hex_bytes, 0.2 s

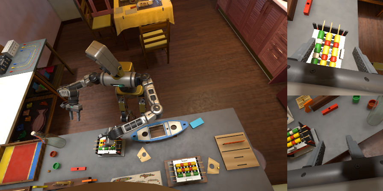R -666 941 412, -16 73 -67, -97 0 24, 50. L -437 1011 266, -70 71 -1, -1 1 100, 88. Base. Camera 1226, -13 85 52, 99 15 0

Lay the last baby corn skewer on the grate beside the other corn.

8008008008008008008B377578A5CD80080080032B800800800
